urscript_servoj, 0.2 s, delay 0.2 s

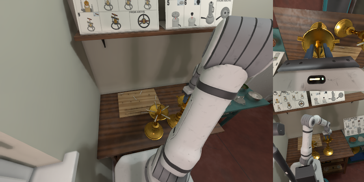R joints 41 15 119 0 46 130, 386 -283 283, 0 0 -100, -16 99 0, 34. Torso joints 570. Base. Camera 3 134 823, 69 -14 -71, -19 -98 0
servoj([0.7144, 0.2606, 2.0788, -0.0008, 0.8018, 2.2676])
rq_move(177)
set_torso([0.570])
set_base([0.000, 0.000, 0.0000])

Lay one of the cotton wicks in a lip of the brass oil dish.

servoj([0.6116, 0.2756, 1.9640, -0.0021, 0.9069, 2.1737])
